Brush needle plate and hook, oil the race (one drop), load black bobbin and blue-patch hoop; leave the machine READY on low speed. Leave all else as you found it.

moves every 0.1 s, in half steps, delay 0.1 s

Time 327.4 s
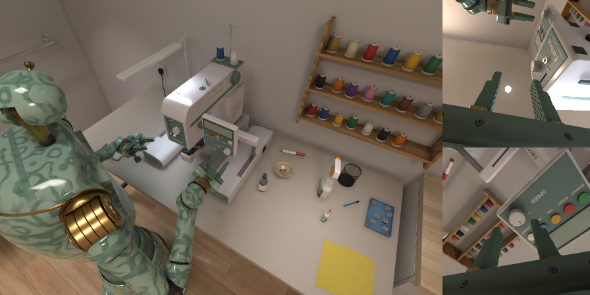C547 R500676397553500585426450546044e458695282 L420680422583458464540500592044e314704401

R514496528 L500500500
R519498533
R517500532
R514498524
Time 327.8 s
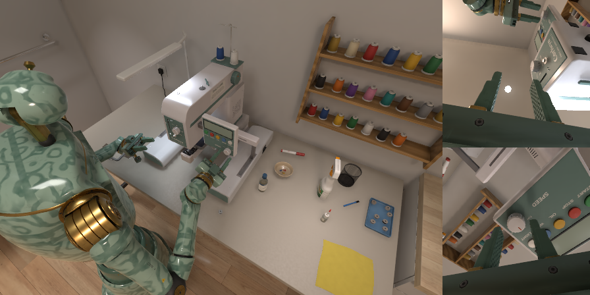C547 R504676404553499585426450546041e461696289 L420680422583458464540500592044e314704401

R511498519
hold
R500500502500500500483
hold
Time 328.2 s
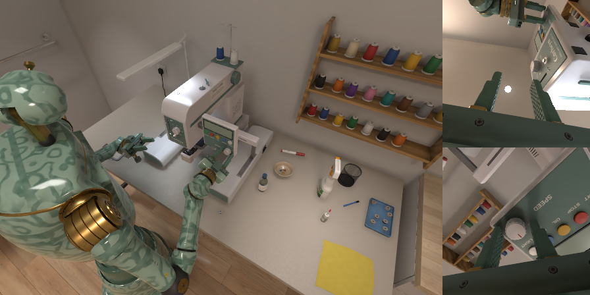C547 R505676406553500585426450546027e462696292 L420680422583458464540500592044e314704401

hold
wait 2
R498498500493500491500
R498498500486500478500
R498498500478500465500
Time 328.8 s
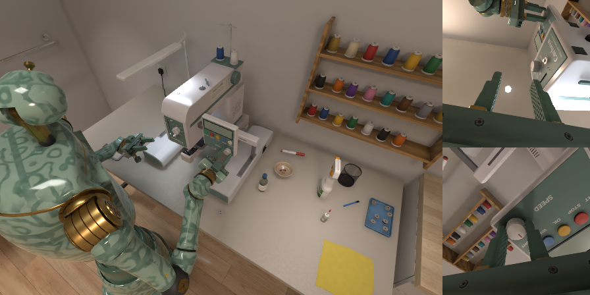C547 R505676406553500585423458548028e463695291 L420680422583458464540500592044e314704401

R498498500473500456500e532472487
R498498500470500452500
R498498500468500452500
R498498500468500452500
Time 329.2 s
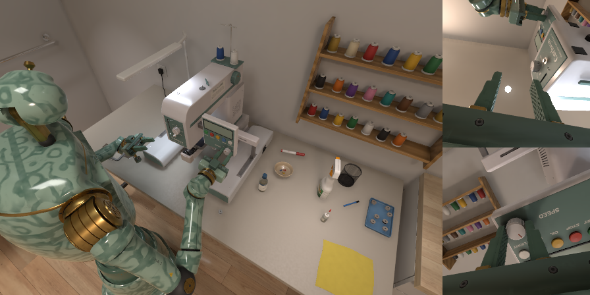C547 R505676406553500585416493553028e470689289 L420680422583458464540500592044e314704401

R498498500470498452500
R498498500470498452500
R498498500473500456500
R498498500478500465500
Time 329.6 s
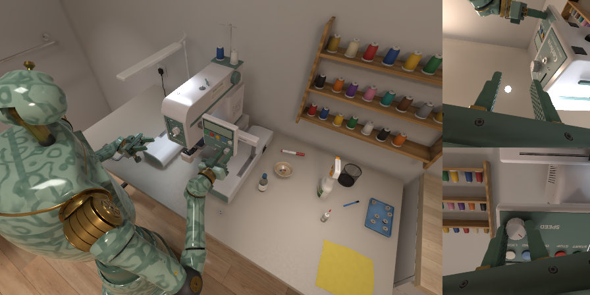C547 R505676406553500585423541549028e475684288 L420680422583458464540500592044e314704401

R498498500484500476500
R498498500492500487500
R498498500497500494512
hold
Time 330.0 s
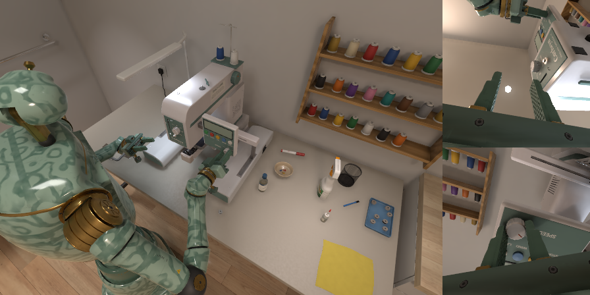C547 R505676406553500585428552545037e476682288 L420680422583458464540500592044e314704401

hold
hold
R499500496
R489500481e501490480
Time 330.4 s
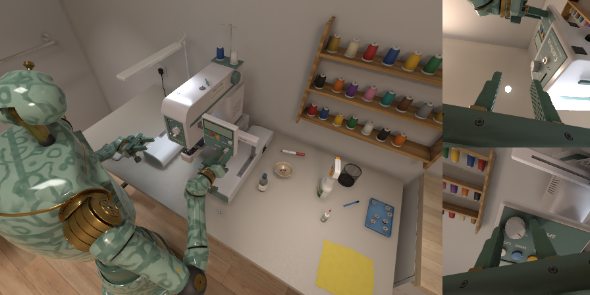C547 R505675406553500585428553545040e476682287 L420680422583458464540500592044e314704401

R478500465500500500504
R475500459
R476500463
R487500480
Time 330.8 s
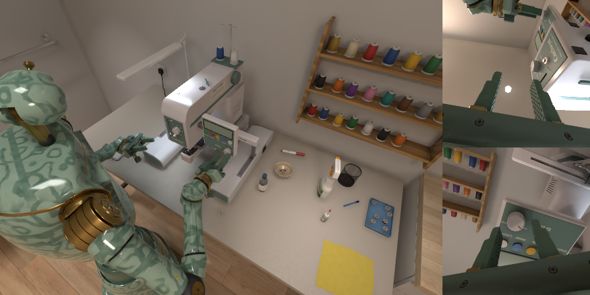C547 R500676399553500585428553545044e474680279 L420680422583458464540500592044e314704401

R497498494
hold
hold
hold
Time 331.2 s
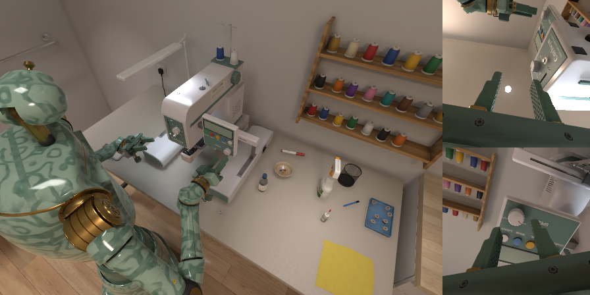C547 R499676397553500585428553545044e474680279 L420680422583458464540500592044e314704401

R498500500
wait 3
R516512496491498509496
R533526491483494519486
R552542486472492531500
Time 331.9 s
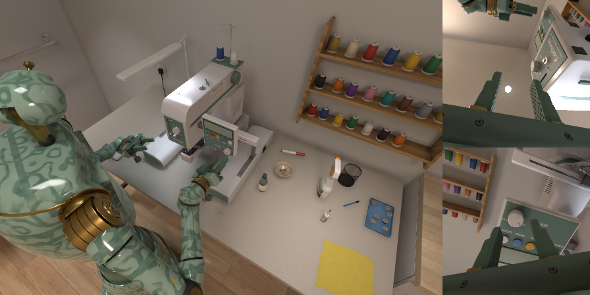C547 R501677397552506585425551542030e477675277 L420680422583458464540500592044e314704401

R566554482464492540493
R572558479460492543500
R571558477460494543497
R569554475460496541500
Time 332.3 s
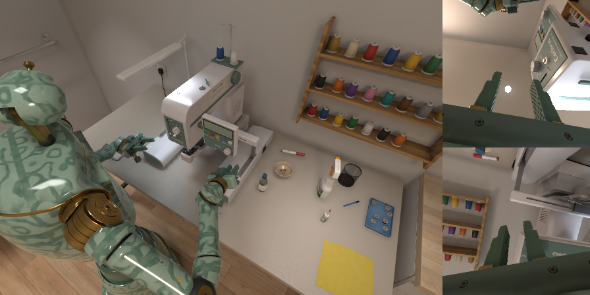C547 R516690392541542581411537526020e487657277 L420680422583458464540500592044e314704401

R567552473460496541500
R567550473459498539500
R565550474457498539500
R555542477463498536500
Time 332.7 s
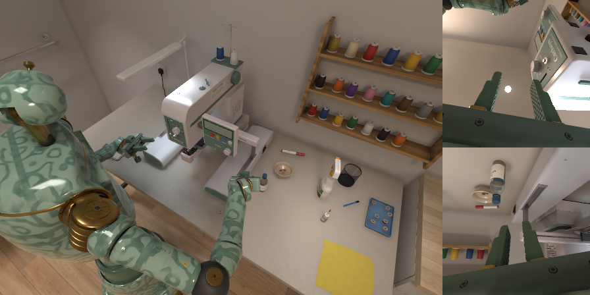C547 R532702386522574563403515517020e494648287 L420680422583458464540500592044e314704401

R538530484474498526500e517492558
R521518489484500517500
hold
hold
